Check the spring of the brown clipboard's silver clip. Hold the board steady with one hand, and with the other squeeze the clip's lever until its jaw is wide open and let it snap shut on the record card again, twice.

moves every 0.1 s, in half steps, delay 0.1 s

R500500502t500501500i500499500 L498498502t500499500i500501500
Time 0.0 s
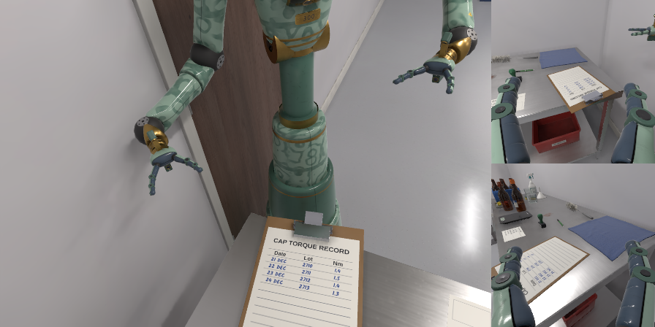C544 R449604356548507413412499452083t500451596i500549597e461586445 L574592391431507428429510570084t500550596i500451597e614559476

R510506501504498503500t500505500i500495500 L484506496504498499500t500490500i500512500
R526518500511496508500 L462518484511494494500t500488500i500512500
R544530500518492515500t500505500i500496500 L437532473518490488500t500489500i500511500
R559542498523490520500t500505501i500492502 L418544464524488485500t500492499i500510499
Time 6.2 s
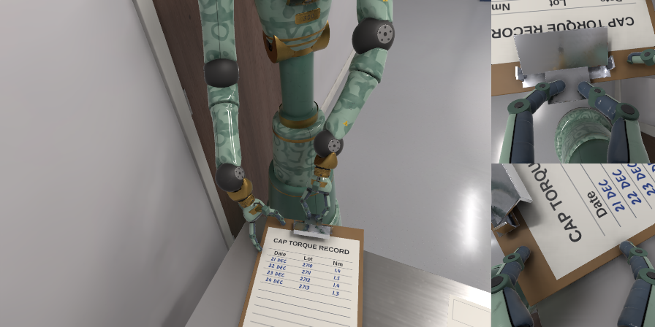C544 R491658354544580460432500427075t500457596i500544597e471588423 L516655363471576442410499544005t500508594i500492595e557580424

Rt500502501 Lt500505503i500493503
Lt500508505i500490505
L512492502t500512505i500489504
L510458499t500513505i500489503
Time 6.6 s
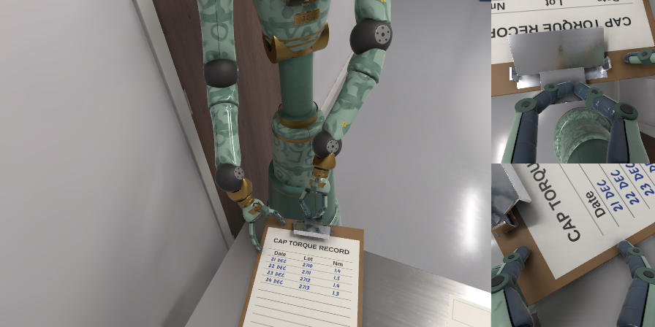C544 R490658354544580459432500427075t500457596i500543597e471588424 L516655363471576442410499544002t500507594i500494594e559580424

L504436501t500512504i500492502e568490492
L500452502t500506502i500497501
L500486502t500498499
L500514502t500495498i500501500
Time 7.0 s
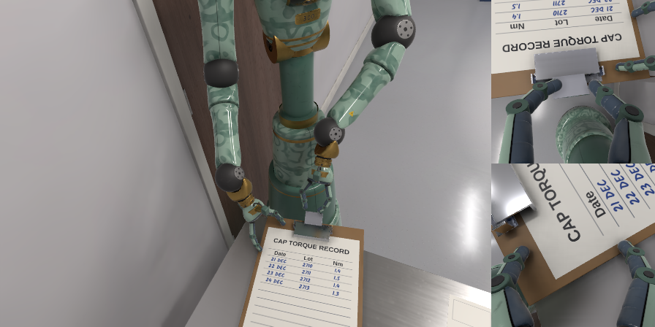C544 R490658354543581460432500427075t500457596i500543597e471588424 L517646363472577443410500544024t500519598i500485597e568578423

L498528502
L500534502
L499534504
Ri500501499 L499530504
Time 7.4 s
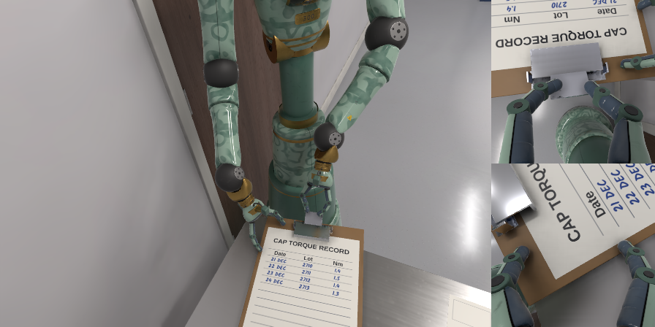C544 R490658354543581460432500427075t500457596i500543597e471588424 L517652363472577443410500544018t500515596i500486597e562579424

L503528505
L503524505
L503518505
Lt500501501i500502500
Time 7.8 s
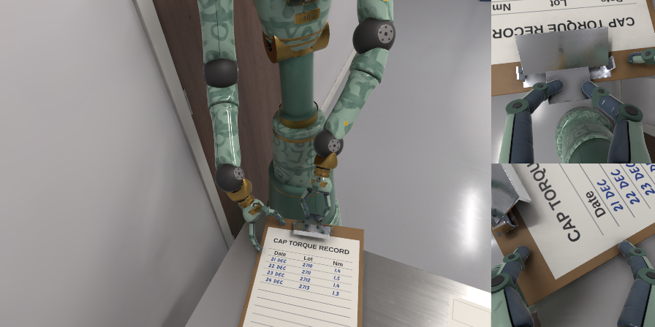C544 R490658354544581460432500426076t500457597i500544596e471588423 L516655363471576442410499544016t500512595i500486596e558580424

Ri500499500 L505516505t500496499i500509498
Ri500499501 Lt500490496i500518493
Lt500485493i500526487
Ri500499501 L510506503t500485493i500521487
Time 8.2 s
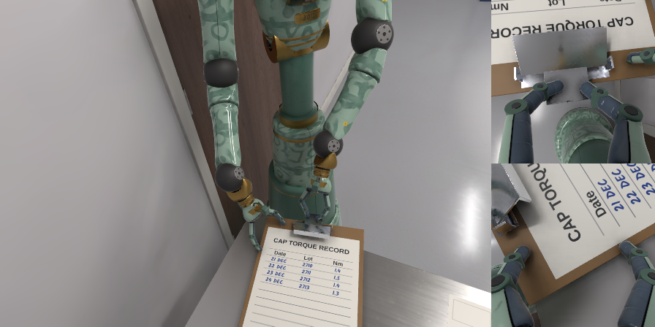C544 R490658354544580460432500427076t500457597i500543596e471588423 L516655363470576442410499544003t500509593i500496593e557580424

L512472502t500495499i500506497
L510436499t500503503i500495504e578494495
L509422509t500519504i500475506e582488494
Ri500501501 L507420519t500521503i500474505
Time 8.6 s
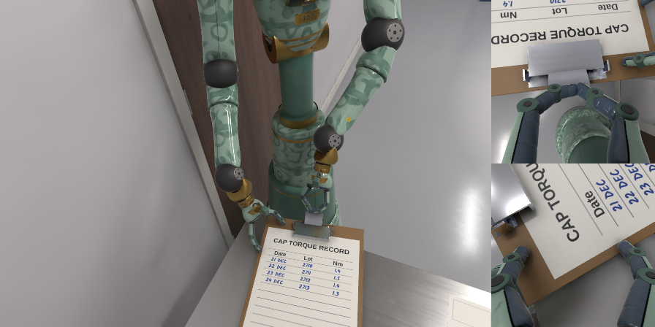C544 R490658354543581460432500427076t500456596i500543596e471588424 L517645364472577443410500544007t500511595i500494594e570579423

R499486506t500496501i500507501 L510430526t500514502i500481503
R494454511t500495500i500508500 L514442530t500517500i500480500
R486424516t500494499i500505499 L517454537t500522500i500474500
R474412529i500500499 L518464541t500522500i500477500
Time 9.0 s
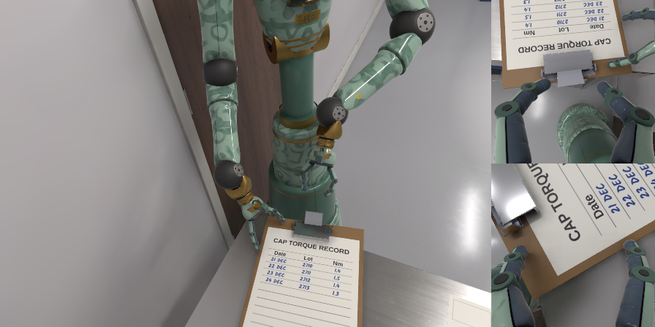C544 R489650356543581460432500427083t500452597i500550597e469588431 L520633370472577443410500544060t500536597i500466598e582577426

R469422534i500499500 L517474537i500485499e532494515
R469442532 L512484528t500505499e525494510
R476464523 L508492517
hold
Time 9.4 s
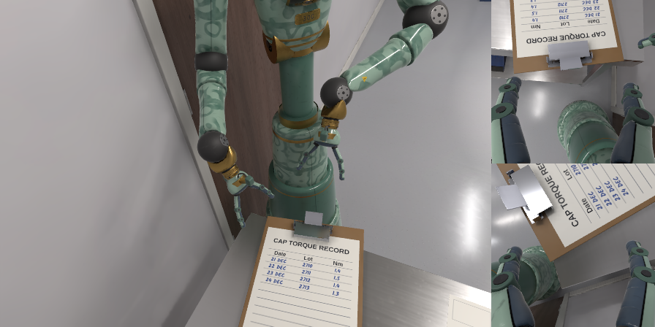C544 R483637361543581460432500427083t500450596i500549597e463587440 L523629375472577443410500544084t500549597i500451597e587576429

hold
hold
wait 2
L501498504
L501500504
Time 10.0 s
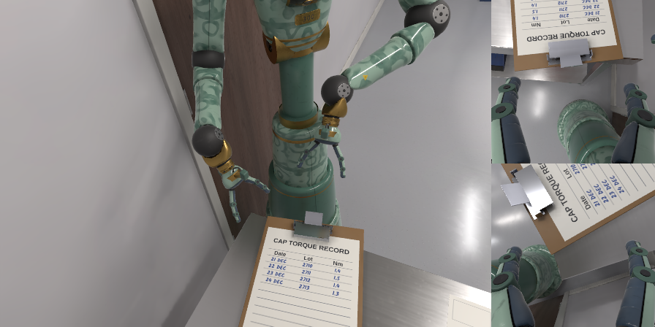C544 R482637362543581460432500427083t500450596i500549597e463586440 L523629376472577443410500544084t500549596i500451597e587576429

L501500504
hold
hold
hold
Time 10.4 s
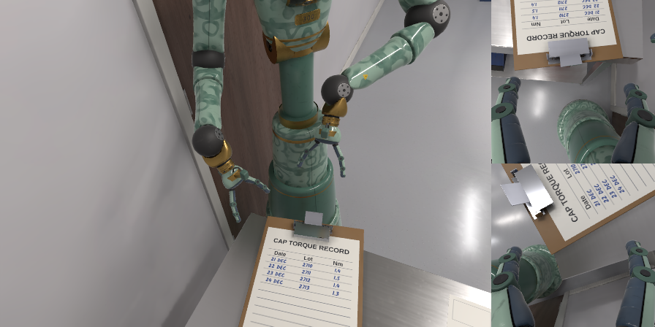C544 R482637362543581460432500427083t500450596i500549597e463586440 L523629376472577443410500544084t500549596i500451597e587577430

hold
hold
hold
hold
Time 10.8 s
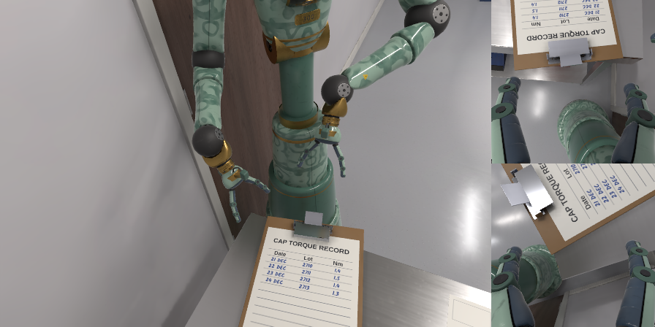C544 R482637362543581460432500427083t500450596i500549597e463586440 L523629376472577443410500544084t500549596i500451597e587577430

hold
hold
hold
hold
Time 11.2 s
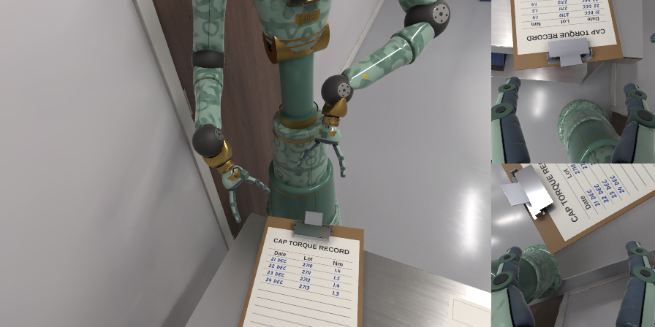C544 R482637362543581460432500427083t500450596i500549597e463586440 L523629376472577443410500544084t500549596i500451597e587577430

done
